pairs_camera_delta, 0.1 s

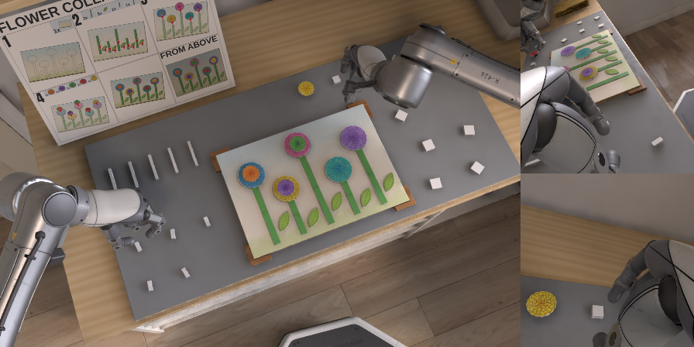R 182 -200 1139, -28 31 91, -1 -95 32, 21, tips 15 24 122, 17 77 123, 7 47 80, -11 43 71. L -218 118 951, 12 55 83, -91 39 -13, 9, tips 17 -33 122, 18 -69 124, 7 -47 80, -11 -43 71. Base. Camera 1089, 0 -31 -95

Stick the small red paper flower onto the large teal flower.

R: position x=+36 y=-35 z=+15 rotation rx=+0.2 ry=-0.1 rz=+0.2 grip=+1 thumb thumb_x=+0 thumb_y=+0 thumb_z=+0 index index_x=-1 index_y=+0 index_z=+0 middle middle_x=+0 middle_y=+0 middle_z=+0 ring ring_x=+0 ring_y=+0 ring_z=+0 | L: position x=+0 y=+0 z=+0 grip=+1 thumb thumb_x=+0 thumb_y=-1 thumb_z=+0 index index_x=+0 index_y=+0 index_z=+0 middle middle_x=+0 middle_y=-1 middle_z=+0 ring ring_x=+0 ring_y=+0 ring_z=+0 | base forward=+0 left=+0 turn_left=+0.0
